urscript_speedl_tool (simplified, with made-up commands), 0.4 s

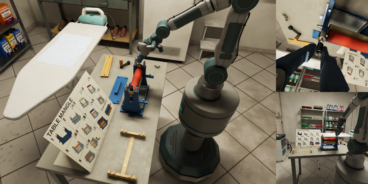R 20 685 964, -49 86 10, -20 0 -98, 18. Base. Camera 919, 1 71 71, 100 -2 0

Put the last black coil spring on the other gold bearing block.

speedl(in_tool([0.003, -0.002, 0.005, 0.00, 0.00, 0.00]), a=5)
rq_move(255)
set_base([0.000, 0.000, 0.000])
